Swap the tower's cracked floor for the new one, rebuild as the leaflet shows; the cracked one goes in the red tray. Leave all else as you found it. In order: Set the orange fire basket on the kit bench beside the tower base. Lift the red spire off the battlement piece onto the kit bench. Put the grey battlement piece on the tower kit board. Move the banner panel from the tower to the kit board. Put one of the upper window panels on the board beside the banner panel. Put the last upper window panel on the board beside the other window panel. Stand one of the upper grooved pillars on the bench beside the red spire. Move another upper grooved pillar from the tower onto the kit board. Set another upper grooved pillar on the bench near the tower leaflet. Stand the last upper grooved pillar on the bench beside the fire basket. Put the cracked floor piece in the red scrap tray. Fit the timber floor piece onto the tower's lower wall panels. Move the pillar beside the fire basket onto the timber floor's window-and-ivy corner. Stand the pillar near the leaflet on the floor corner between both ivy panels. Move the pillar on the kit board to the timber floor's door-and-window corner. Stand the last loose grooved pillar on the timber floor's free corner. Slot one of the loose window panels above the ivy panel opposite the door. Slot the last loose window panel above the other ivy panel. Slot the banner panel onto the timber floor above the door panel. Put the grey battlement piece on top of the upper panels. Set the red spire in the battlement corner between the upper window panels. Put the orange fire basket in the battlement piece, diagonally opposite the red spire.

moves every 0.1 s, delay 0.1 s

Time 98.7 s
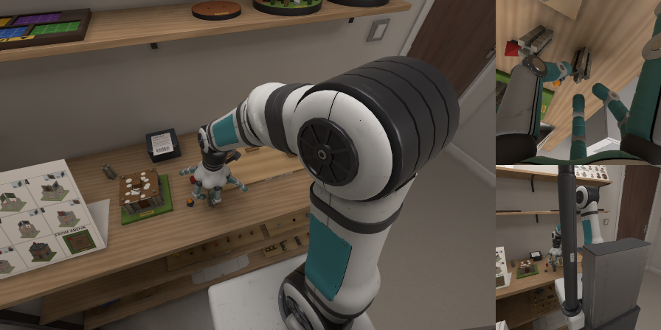C549 R467655355482598504481500402039t500472647i612464630m517523647r484522646l389464631e524531286 E482549

R497493500500499499500i501500499l499500499
R494494500500498499500i503499497
R489495500500497499500t500499500r499501500
R481495501500495499500
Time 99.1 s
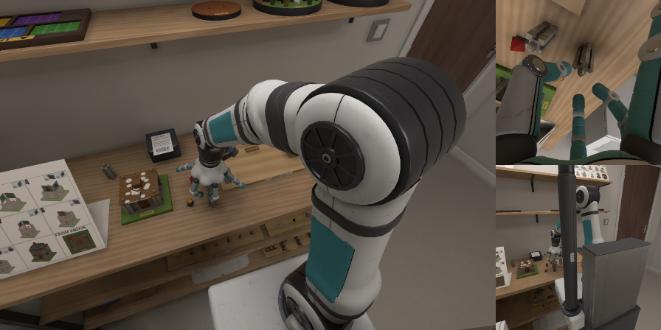C549 R465652355484599503483501401039t500472647i611464631m517523647r484522646l388464630e523531286 E482549

R472495502501493498500
R461494504501491497500
R452492505501488496500
R443491507500486495500
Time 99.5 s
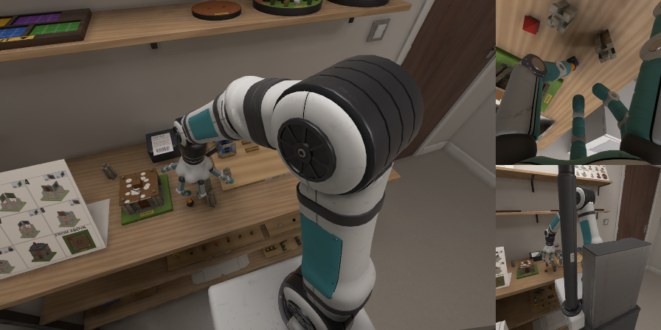C549 R451650356487599503495502400041t500472647i612464630m517523647r484523646l388464629e515534292 E482549

R438491507500485495500
R439492507500485495500
R443492506500485496500
R450494505500487497500
